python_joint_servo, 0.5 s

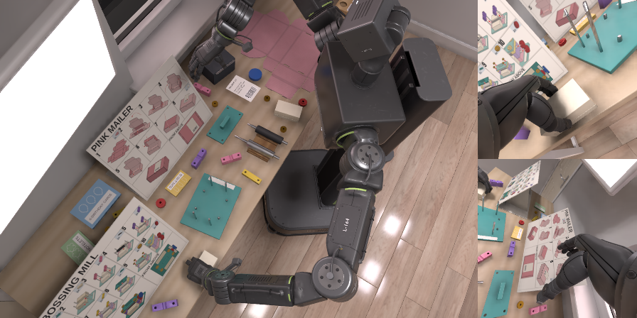R joints 133 50 -110 122 92 -62 50, 462 -121 328, 0 0 -100, 91 41 0, 81, tips 13 -10 103, 18 89 104, 3 90 105, -11 90 102, -24 88 86. L joints 89 72 -117 81 125 -32 -49, 522 425 34, -1 0 -100, -82 57 0, 47, tips 13 -10 105, 19 -69 105, 5 -70 105, -8 -33 50, -17 -33 45. Torso joints 681. Base. Camera 436 522 1178, -5 -38 -92, -100 7 2
right.servo_j([2.318, 0.881, -1.928, 2.131, 1.607, -1.081, 0.866])
right.gripper.move(0.081)
right.move_thumb(0.013, -0.010, 0.103)
right.move_index(0.018, 0.089, 0.104)
right.move_middle(0.003, 0.090, 0.105)
right.move_ring(-0.011, 0.090, 0.102)
right.move_little(-0.024, 0.088, 0.086)
left.servo_j([1.555, 1.265, -2.044, 1.413, 2.185, -0.566, -0.851])
left.gripper.move(0.047)
left.move_thumb(0.013, -0.010, 0.105)
left.move_index(0.019, -0.069, 0.105)
left.move_middle(0.005, -0.070, 0.105)
left.move_ring(-0.008, -0.033, 0.050)
left.move_little(-0.017, -0.033, 0.045)
torso.move(0.681)
base.move(0.000, 0.000, 0.000)

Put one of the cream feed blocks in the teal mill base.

left.servo_j([1.802, 1.339, -2.035, 1.657, 1.856, -0.718, -0.411])
left.gripper.move(0.032)
left.move_thumb(0.015, -0.035, 0.100)
left.move_index(0.019, -0.057, 0.103)
left.move_middle(0.004, -0.057, 0.102)
left.move_ring(-0.008, -0.033, 0.049)
left.move_little(-0.018, -0.034, 0.043)
